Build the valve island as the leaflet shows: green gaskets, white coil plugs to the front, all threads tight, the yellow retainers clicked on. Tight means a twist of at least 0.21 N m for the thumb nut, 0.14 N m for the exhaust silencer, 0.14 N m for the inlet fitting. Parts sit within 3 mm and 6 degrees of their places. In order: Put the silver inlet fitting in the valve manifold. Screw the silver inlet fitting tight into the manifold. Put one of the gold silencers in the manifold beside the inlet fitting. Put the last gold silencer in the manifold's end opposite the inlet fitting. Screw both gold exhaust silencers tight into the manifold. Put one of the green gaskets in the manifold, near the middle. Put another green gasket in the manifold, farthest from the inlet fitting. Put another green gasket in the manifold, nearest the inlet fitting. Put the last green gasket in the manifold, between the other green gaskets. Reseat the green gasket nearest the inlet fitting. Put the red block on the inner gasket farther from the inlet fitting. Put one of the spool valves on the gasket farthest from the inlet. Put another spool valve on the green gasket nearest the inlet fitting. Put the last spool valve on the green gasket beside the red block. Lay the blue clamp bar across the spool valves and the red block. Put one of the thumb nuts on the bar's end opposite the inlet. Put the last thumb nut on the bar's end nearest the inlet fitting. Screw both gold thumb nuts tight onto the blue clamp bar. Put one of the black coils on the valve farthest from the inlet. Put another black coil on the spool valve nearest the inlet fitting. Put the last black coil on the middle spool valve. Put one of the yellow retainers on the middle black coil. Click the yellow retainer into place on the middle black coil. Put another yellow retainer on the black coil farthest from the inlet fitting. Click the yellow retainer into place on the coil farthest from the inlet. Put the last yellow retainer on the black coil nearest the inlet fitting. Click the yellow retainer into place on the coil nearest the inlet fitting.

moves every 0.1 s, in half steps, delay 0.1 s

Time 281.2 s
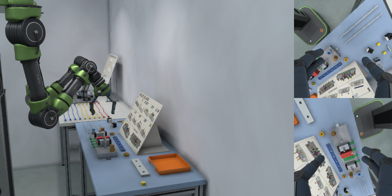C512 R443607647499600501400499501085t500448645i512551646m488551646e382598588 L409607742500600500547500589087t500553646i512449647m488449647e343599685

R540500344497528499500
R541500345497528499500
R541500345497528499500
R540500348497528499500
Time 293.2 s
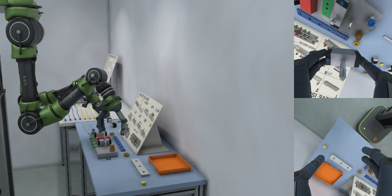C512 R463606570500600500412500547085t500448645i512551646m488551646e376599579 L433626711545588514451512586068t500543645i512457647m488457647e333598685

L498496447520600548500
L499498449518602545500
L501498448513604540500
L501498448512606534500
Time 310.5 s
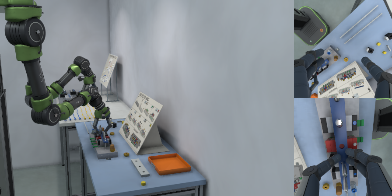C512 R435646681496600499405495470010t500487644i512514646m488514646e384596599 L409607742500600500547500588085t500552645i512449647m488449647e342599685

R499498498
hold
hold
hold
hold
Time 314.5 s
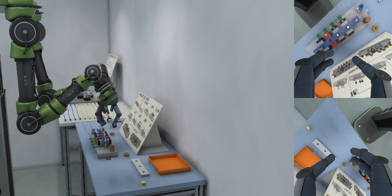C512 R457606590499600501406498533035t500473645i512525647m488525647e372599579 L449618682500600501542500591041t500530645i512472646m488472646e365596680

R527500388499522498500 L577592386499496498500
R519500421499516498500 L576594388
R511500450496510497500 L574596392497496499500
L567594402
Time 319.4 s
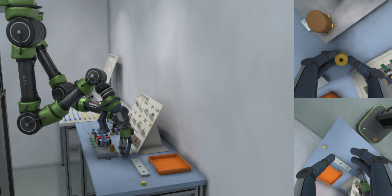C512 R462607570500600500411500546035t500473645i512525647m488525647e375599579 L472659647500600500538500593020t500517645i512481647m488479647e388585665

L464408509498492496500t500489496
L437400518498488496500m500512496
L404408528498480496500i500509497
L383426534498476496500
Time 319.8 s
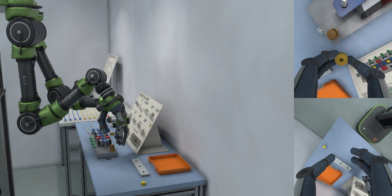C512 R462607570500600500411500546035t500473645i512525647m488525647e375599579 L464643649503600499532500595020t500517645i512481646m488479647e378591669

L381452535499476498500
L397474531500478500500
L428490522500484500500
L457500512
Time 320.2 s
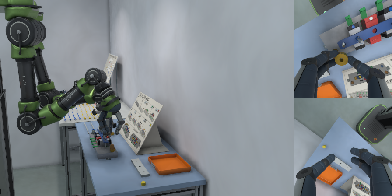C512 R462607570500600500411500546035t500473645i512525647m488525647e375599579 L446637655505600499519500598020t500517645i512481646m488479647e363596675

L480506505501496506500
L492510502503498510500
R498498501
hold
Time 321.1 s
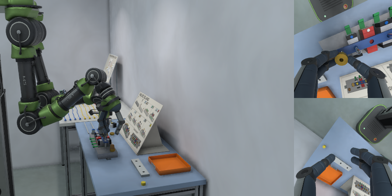C512 R462607570500600500411500546035t500473645i512525647m488525647e375599579 L443638656500600500517500599020t500517645i512481646m488479647e363596675

L499504503489502501500
L499504503
L499506503
L498506501
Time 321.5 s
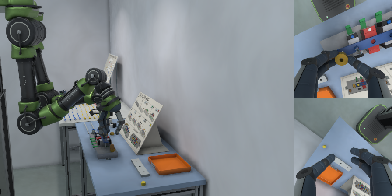C512 R462607570500600500411500546035t500473645i512525647m488525647e375599579 L444639656499600496518504598020t500517645i512481646m488479647e363596676

L498508501
L498508501
L496508502
L496508502
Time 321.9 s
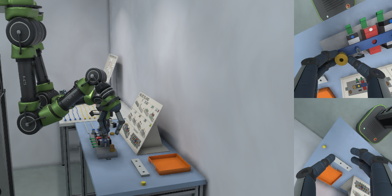C512 R462607570500600500411500546035t500473645i512525647m488525647e375599579 L444641656499600496518505598020t500517645i512481646m488479647e363596676

L498508501
L498510501
L498510501
L497510499
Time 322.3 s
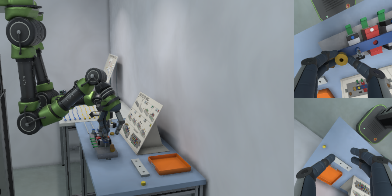C512 R462607570500600500411500546035t500473645i512525647m488525647e375599579 L444642656499600496518505598020t500517645i512481646m488479647e363596676

L498508501
L498506501
L498504501
Lt500490497i500510496
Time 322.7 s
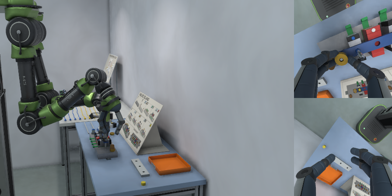C512 R462607570500600500411500546035t500473645i512525647m488525647e375599579 L443644656499600496518505598020t500517645i512481646m488479647e362596676

hold
hold
L500502500500542500500
L502502499500584500500
L502502499500616500500
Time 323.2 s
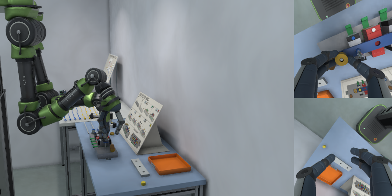C512 R462607570500600500411500546035t500473645i512525647m488525647e375599579 L444644656498600496529505596020t500518645i512482646m488480646e360597677

L502502499499626498500
L501502497499628498500
L499502498499628498500
L499502498499628498500
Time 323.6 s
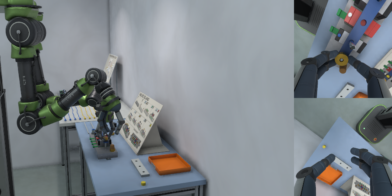C512 R462607570500600500411500546035t500473645i512525647m488525647e375599579 L444644655495600498586505551020t500518645i512482646m488480646e352598681

L499502498499620498500
L499502498499586498500
hold
L498502501499514498500
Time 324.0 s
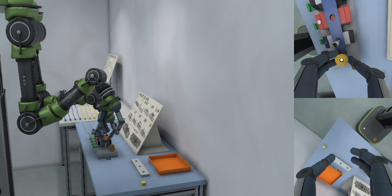C512 R462607570500600500411500546035t500473645i512525647m488525647e375599579 L444644655495600501599505490020t500518645i512482646m488480646e348599683

hold
hold
L498498501
hold
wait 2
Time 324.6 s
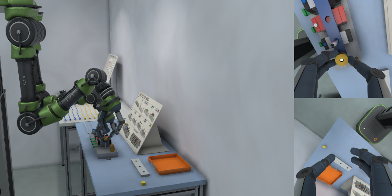C512 R462607570500600500411500546035t500473645i512525647m488525647e375599579 L444644655496600500599504487020t500518645i512482646m488480646e348599683

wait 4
Li500508497
L498500501t500495499i500504499m500505499
L498502501t500501500i500499500m500499500
Lt500502500i500498500m500498500
Lt500503500i500497500m500497500
Lt500504500i500497500m500497500
Lt500509500i500493500m500493500
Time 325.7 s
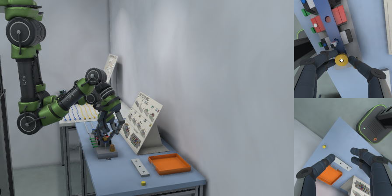C512 R462607570500600500411500546035t500473645i512525647m488525647e375599579 L444644655496600500599504487027t500521645i512479646m488477647e347599683

Lm500495500
hold
Li500497501
Lt500501500
L497494499496500488500
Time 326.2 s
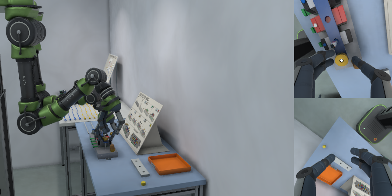C512 R462607570500600500411500546035t500473645i512525647m488525647e375599579 L444644655496600500599504487040t500529645i512472646m488472647e347599683

L496484500493500472500
L492466502491500469500
L493446504495498480500
L496436509497490495500
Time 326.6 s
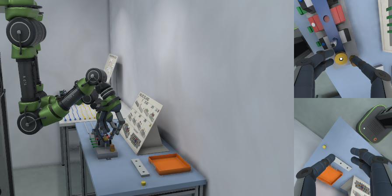C512 R462607570500600500411500546035t500473645i512525647m488525647e375599579 L444641655509600497599491487041t500529645i512471647m488472647e340599686

L497440517499478503500
L496456533499458507500
L492474546497438508500
L490488561498418510500
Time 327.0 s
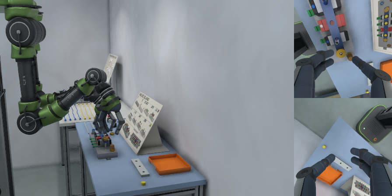C512 R462607570500600500411500546035t500473645i512525647m488525647e375599579 L444631659508600497600492503041t500529645i512471647m488472647e342599685

L488494571499404512500
L487496578500396509500
L486498580498394501500
L486500580496392491500
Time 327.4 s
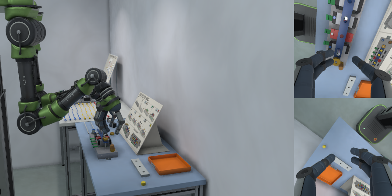C512 R462607570500600500411500546035t500473645i512525647m488525647e375599579 L442630671504600499582498557041t500529645i512471647m488472647e346599684

L485500581493392481500
L482502580491392473500
L482500580490394467500
L482502580487396464500
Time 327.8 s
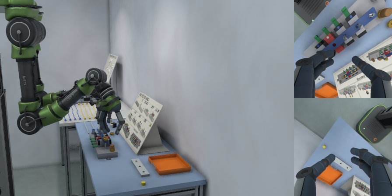C512 R462607570500600500411500546035t500473645i512525647m488525647e375599579 L440630685517599499530496595041t500529645i512471647m488472647e343599685

L484500580483396462500
L486500579480398461500
L483500578477398458500
L483502578474400457500
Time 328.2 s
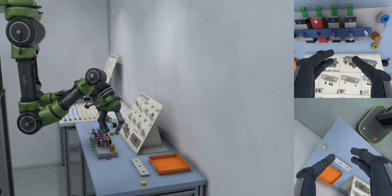C512 R462607570500600500411500546035t500473645i512525647m488525647e375599579 L439631699538592505469507595041t500529645i512471647m488472647e339599685

L483502578471402459500
L486500579469404460500
L486500579464406460500
L486500579462408461500
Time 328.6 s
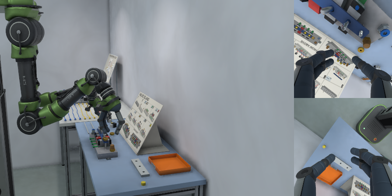C512 R462607570500600500411500546035t500473645i512525647m488525647e375599579 L437631713554583516427536559041t500529645i512471647m488472647e336598684

L485500577461410461500
L485500577458412465500
L486500579455414469500
L488498580454416470500
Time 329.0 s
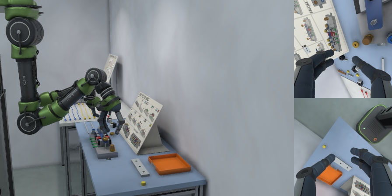C512 R462607570500600500411500546035t500473645i512525647m488525647e375599579 L435631727559576528421561503041t500529645i512471647m488472647e337599683

L488498580452416470500
L487498578452416470500
L487498578450414471500
L487498578449414474500
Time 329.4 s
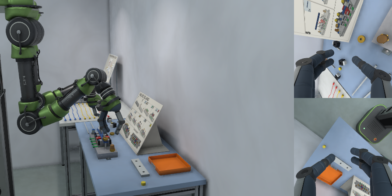C512 R462607570500600500411500546035t500473645i512525647m488525647e375599579 L433631741556575535445566448041t500529645i512471647m488472647e342599685

L488498580448414477500
L488498580445414480500
L488498580445412483500
L489504581443408488500
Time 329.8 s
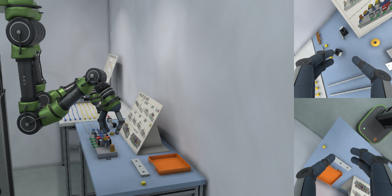C512 R462607570500600500411500546035t500473645i512525647m488525647e375599579 L432631755547580538491547412041t500529645i512471647m488472647e349598691

L489514581443406493500
L489528581442404500500
L488544580442404504500
L490554574444410512500
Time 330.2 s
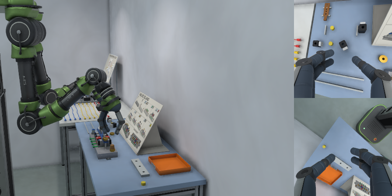C512 R462607570500600500411500546035t500473645i512525647m488525647e375599579 L430634770529591529544514411041t500529645i512471647m488472647e356596703

L492556564448418521500
L495546549454436525500
L497534535463454525500
L498518519474474520500
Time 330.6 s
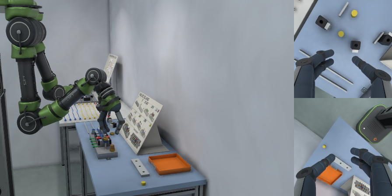C512 R462607571500600500411500546035t500473645i512525647m488525647e375599579 L429644780507599508580499439041t500529645i512471647m488472647e363591716

L497506508
hold
hold
hold
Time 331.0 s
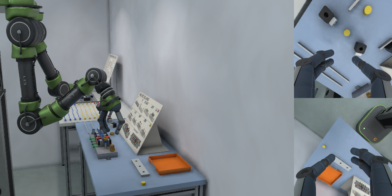C512 R462607571500600500411500546035t500473645i512525647m488525647e375599579 L428646782500600499584499446041t500529645i512471647m488472647e365589719

hold
hold
hold
L500498496
L500498496
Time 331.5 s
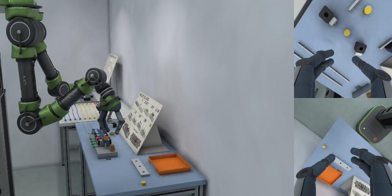C512 R462607571500600500411500546035t500473645i512525647m488525647e375599579 L428646782500600500584500446041t500529645i512471647m488472647e365589719

hold
hold
hold
B500496500
B500485500
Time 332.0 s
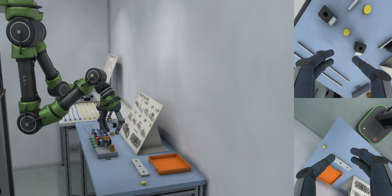C512 R462607570500600500411500546035t500473645i512525647m488525647e375599579 L429646781500600500584500446041t500529645i512471647m488472647e366589719

B500470500
B500456500
B501446500
B501439500
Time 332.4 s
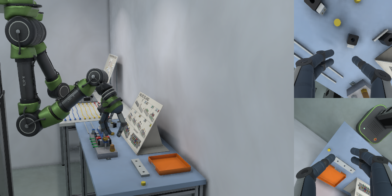C512 R467607555500600499411500546035t500473645i512525647m488525647e380599564 L433646766500600500584499446041t500529645i512471647m488472647e370590703

B501437500
B500439500
B500446501
B500456501
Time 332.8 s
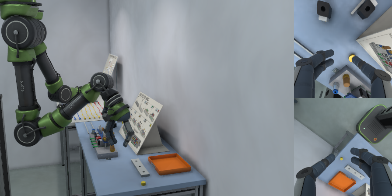C512 R475607530500600500411500546035t500473645i512525647m488525647e387599540 L441646741500600500584500446041t500529645i512471647m488472647e378589679

B501468500
B500483500
hold
hold
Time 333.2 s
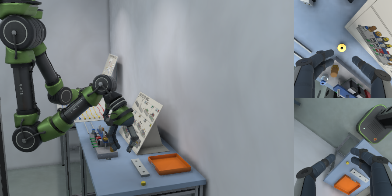C512 R478607522499600500411499546035t500473645i512525647m488525647e390599531 L444645733500600500584500446041t500529645i512471647m488472647e380589671

hold
hold
hold
hold
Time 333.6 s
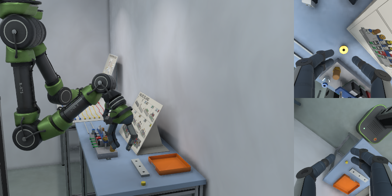C512 R477607523500600500411500546035t500473645i512525647m488525647e390599532 L443646734500600500584499446041t500529645i512471647m488472647e380589671

hold
hold
hold
L500506500
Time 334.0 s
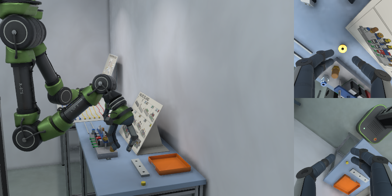C512 R478607523500600500411500546035t500473645i512525647m488525647e390599532 L443646734500600500584500446041t500529645i512471647m488472647e380589671

L503512496
L504524496
L503532496
L499532498
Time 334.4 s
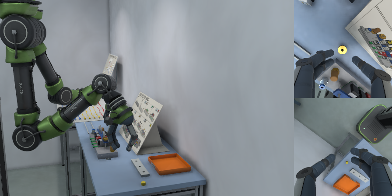C512 R478607523500600500411500546035t500473645i512525647m488525647e390599532 L444650733500600500584500446041t500529645i512471647m488472647e381589672

L497524499
L497512499
hold
hold
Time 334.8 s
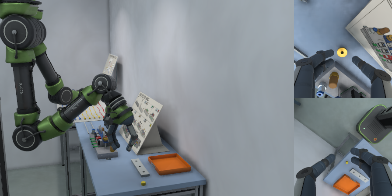C512 R477607523500600500411500546035t500473645i512525647m488525647e390599532 L444653734500600500584500446041t500529645i512471647m488472647e381589672

hold
L499508498
L499520498
L498534496501498502500
L498542496
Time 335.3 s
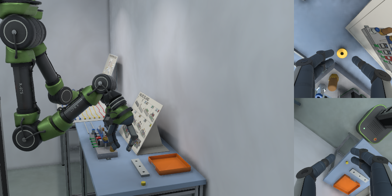C512 R477607523500600500411500546035t500473645i512525647m488525647e390599532 L444656733500600500584500446041t500529645i512471647m488472647e381589672

L499542498
L499534498
L499520498
hold
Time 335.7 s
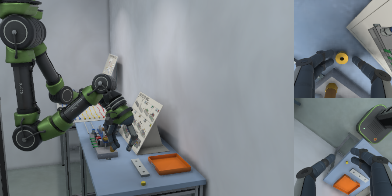C512 R478607523500600500411500546035t500473645i512525647m488525647e390599532 L444663733499600500585501447041t500529645i512471647m488472647e382588673

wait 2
Lt500495500i500506500m500505500
hold
Lt500495500m500505500
Lt500495500i500506500m500505500
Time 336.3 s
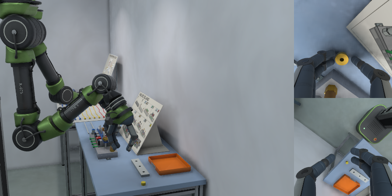C512 R477607523500600500411500546035t500473645i512525647m488525647e390599532 L444663733499600500585501447033t500525645i512476647m488476647e382588673

Lt500495500i500506500m500505500
Lt500495500m500505500
Lt500495500i500506500m500505500
Lt500501500i500501500m500505500
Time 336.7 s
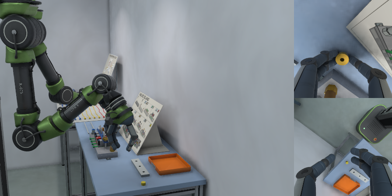C512 R477607523500600500411500546035t500473645i512525647m488525647e390599532 L444663733499600500585501447024t500521646i512480647m488480647e382588673

Lt500497499i500503499m500502499
Lt500492497i500507497m500505498
Lt500486495i500510496m500508496
Lt500488496i500509497m500507497
